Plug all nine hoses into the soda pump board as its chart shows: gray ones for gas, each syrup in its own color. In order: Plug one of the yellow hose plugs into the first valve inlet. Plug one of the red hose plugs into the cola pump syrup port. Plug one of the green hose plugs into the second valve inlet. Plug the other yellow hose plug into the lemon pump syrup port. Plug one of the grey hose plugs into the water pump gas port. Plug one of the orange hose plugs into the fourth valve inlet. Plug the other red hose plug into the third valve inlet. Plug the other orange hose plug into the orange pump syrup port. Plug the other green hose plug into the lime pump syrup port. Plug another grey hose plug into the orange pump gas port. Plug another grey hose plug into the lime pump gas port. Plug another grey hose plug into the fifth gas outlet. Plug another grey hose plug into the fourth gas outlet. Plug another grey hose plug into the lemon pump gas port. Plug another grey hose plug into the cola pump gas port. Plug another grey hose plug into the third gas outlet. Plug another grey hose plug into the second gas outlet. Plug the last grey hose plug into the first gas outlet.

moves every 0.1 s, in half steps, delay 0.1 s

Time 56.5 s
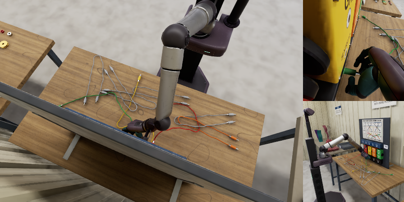C568 R474732288477589460413500549014t517526607i517567608m506544572r490541562l478540557e522630363

R527450566500558500500
R531462575500574500500r500500502l501500501
R528466582500582500500
R516472586500584500500r500500502
R506476588502586499500r500499501
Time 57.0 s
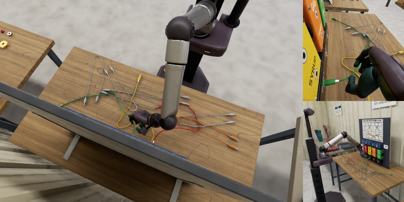C568 R478722302462588472441500581013t517527607i517567608m506543574r490541564l479540559e525624365

R498490591502586499500r500499501l500499501
R495500590502586499500
R494510591500586500500e470526505
R492512592500586500500
R493514594500586500500
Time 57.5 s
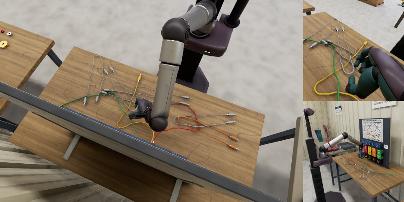C568 R478720323453588501503500600013t517527607i517567608m506543574r490540566l479539560e521627366

R491514595502586499500
R491516595501586497500
R490516594501584497500
R492516592500584500500
R492516592500584500500e422514579
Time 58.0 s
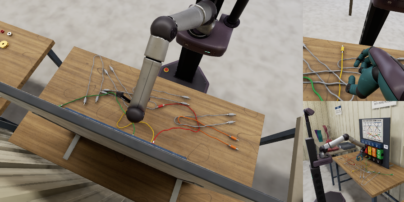C568 R477723345464589530564500577013t517527607i517567608m506543574r490540566l479539560e509630373

R493514594500586500500e409518604
R491514595500586500500e403524627
R491516591502584499500e415526636
R491522584499582498500e424534642
R494534565499578498500e436550635
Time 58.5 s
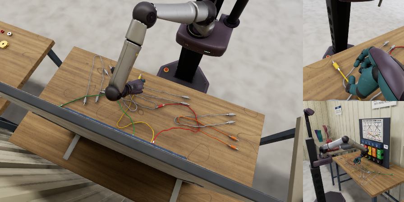C568 R476727366489588546598500522013t517527607i517567608m506543574r490540566l479539560e491633396

R495544545500572500500e448562625
R498548523500562500500e461568595
R499544510500548500500e474558568
R499528503500530500500e487538539
hold
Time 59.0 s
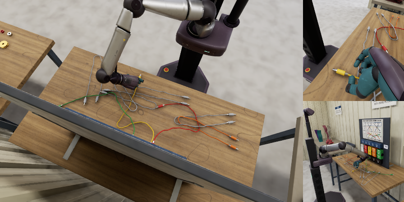C568 R475736375514588545595500470013t517527607i517567608m506543574r490540566l479539560e480646421

R503502501
hold
hold
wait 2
R504498500
hold
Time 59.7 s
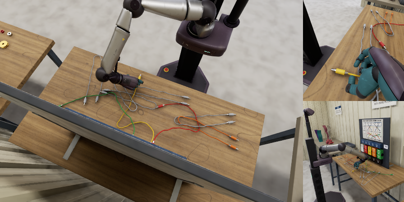C568 R475738375517588544593500464013t517527607i517567608m506543574r490540566l479539560e479648423

hold
hold
R511514517500494500500e498510515
R520528532498488501500e494520528
R525542541498486501500e492528533
R523546537498486501500e495524522
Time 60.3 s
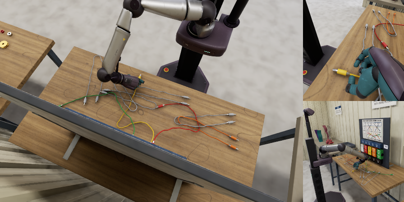C568 R477740377516588544594500467013t517527607i517567608m506543574r490540566l479539560e479649425

R516546525
R508540514
R505524504
hold
hold
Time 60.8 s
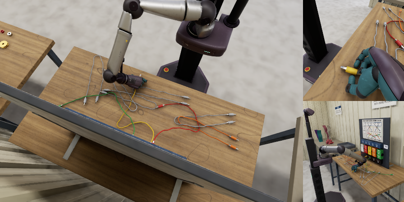C568 R480750383513589545596500473013t517527607i517567608m506543574r490540566l479539560e478654428

Rt500505500i501495500
hold
Ri501495500
Ri501495500
Ri500495500
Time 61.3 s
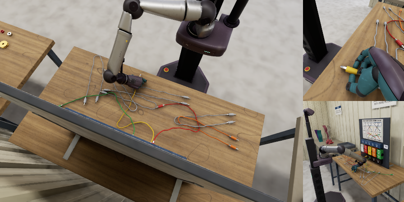C568 R480750382513589545596500473006t518531606i518562608m506543574r490540566l479539560e478654427

Rt500502500i500495500
R501500502t500499499i500499499
Rt500503498i501496498m500500499r500500499l500501499
Rt501507496i502493495m500500497r500500497l501500497
Rt501510496i502490495
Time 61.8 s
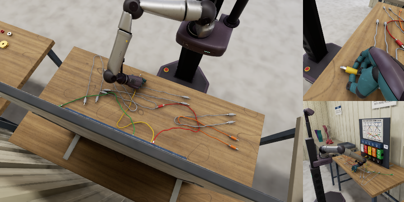C568 R480750382513589545596500473005t518531606i519559608m506543574r490540566l479539560e478655427

Rm500500497r500500497l501500497
Rt500506498i500492497m500500497r500500497l501500497
Rt500503499i500495498m500500497
Rm500500497r500500497l500500498
Rt500504498m500500497r500500497l500500498
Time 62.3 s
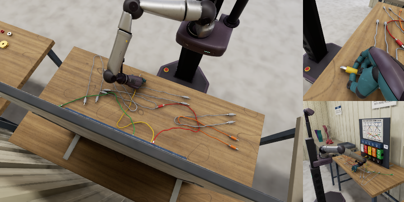C568 R480750383513589545596500473002t518533606i518558608m506543569r491540561l480539555e478655427

Rm500500497l500500498
Rm500500497r499501498l500501498
hold
Rm500501498l500501499
Rr500501499l500501499
hold
R517496497t500507497i501492496r500502499l500501499
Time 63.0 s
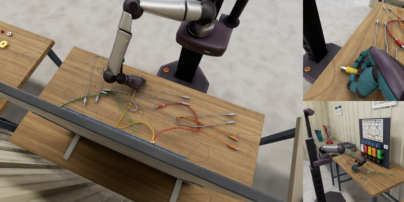C568 R480750383513589545596500473003t518533606i519558608m506544563r490541557l478541552e478655427

R535490488500498500500t501508496i502490495
R558480476500486500500t501509495i502489494
R572472464500470500500r500501499
R583466455500450500500
R584464450500432500500
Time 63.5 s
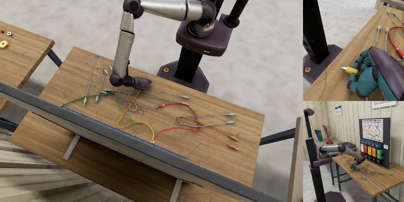C568 R489746378508589546599500484002t518534606i518558608m506544563r490543556l478541551e478651424

R584462445500422500500
R580462443500420500500
R574464437500420500500
R567464434500420500500
R561466428500418500500
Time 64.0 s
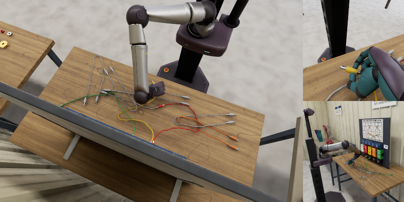C568 R506738365480589542591500542002t518534606i518558608m506544563r490543556l478541551e484645403

R558466426500418500500e555492399
R550466426500418500500
R541464427498420501500
R522464430498420501500e572458427
R501464431500418500500e572446441
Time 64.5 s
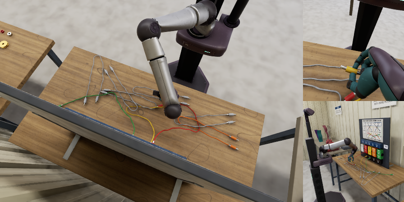C568 R516731347459589522548500588002t518534606i518558608m506544563r490543556l478541551e497642381

R476462435500418500500e567436460
R455462439500418500500t500509495m500501499e546444483
R439462441500418500500
R432460441500418500500t500512494i502487493
R431460442500418500500t501514493i503485491
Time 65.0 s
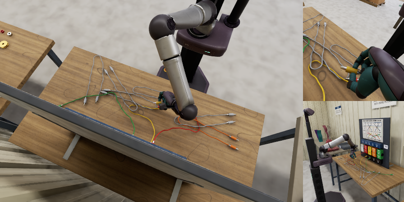C568 R508723331455589494486500599003t518534606i518558608m506545562r490543556l478541551e509630373

R431460442498418501500t502516491i502483489
R431462442498418501500t504518489i498483489
R428462441498420501500t505520487i502481487
R426462438500418500500
R425464434500418500500
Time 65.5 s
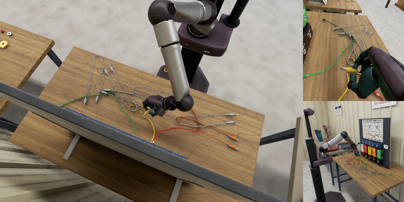C568 R493714316468589468430500571002t516534606i518557608m506545562r490543556l478541551e508620381

R429478424500430500500e470498542
R436496417497450499500
R449512419497470499500
R461520430
R477516456
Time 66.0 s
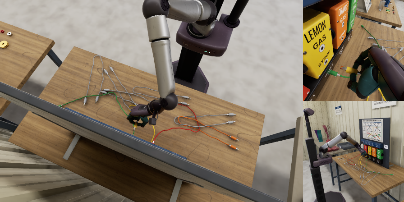C568 R480712298484589458407500536002t517534606i518557608m506545562r490543556l478541551e503620387

R490510480
Rl500501500
Rt503516491i503485491
Rt503511494i502488494m500500499r499501499l500501499
R498500501t503509495i502490495
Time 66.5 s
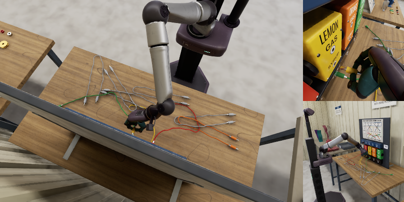C568 R478714294484589457406500535002t517534606i519557608m506545562r490543556l478542551e503624384

hold
Rm500500501l501500500
hold
R500498500500502500500
R497496495503506498500
R495496489506508499500
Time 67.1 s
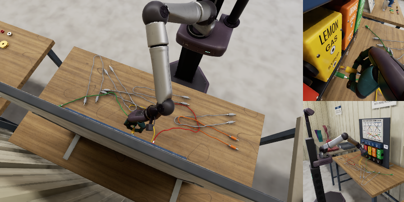C568 R478714294484589457406500535003t518534606i519557608m506545562r489544555l478543550e503625384

R494496487508506497500
R496496486508502497500
R495498489
R496498490
R497498492
